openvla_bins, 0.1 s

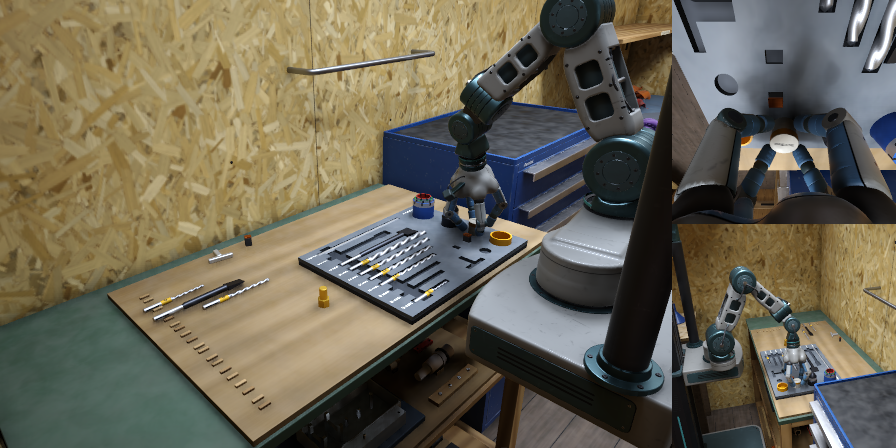R 339 -4 1198, 20 81 56, 1 -57 82, 43, tips 0 -31 157, 31 0 157, 0 31 157, -30 0 158. Base. Camera 567, -3 -91 -42

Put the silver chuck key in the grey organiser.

128 126 127 128 128 128 69 128 128 128 128 128 128 128 128 128 128 128 128 128 128 128
